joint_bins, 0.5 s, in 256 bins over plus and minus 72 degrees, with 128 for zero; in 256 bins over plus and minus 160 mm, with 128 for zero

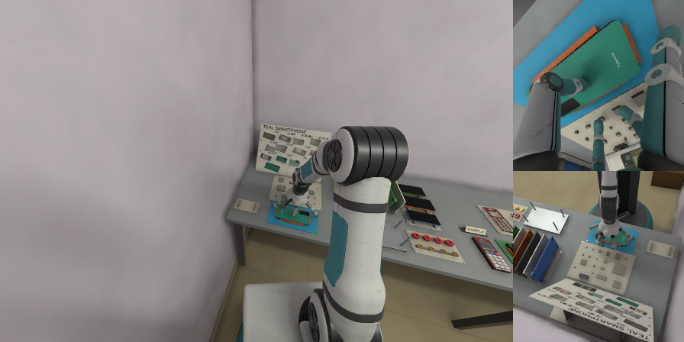R joints 3 27 120 -3 26 16, 542 -32 31, 13 -3 -99, 95 -28 14, 69, tips 0 -40 145, 110 -35 132, 26 35 146, -26 36 147, -113 -37 129. Torso joints 632. Base. Camera 22 184 780, 73 -2 -69, -3 -100 0

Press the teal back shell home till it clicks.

128 123 128 129 133 127 79 128 141 115 128 128 128 122 121 118 134 120 118 128 128 128 129 128 128 128
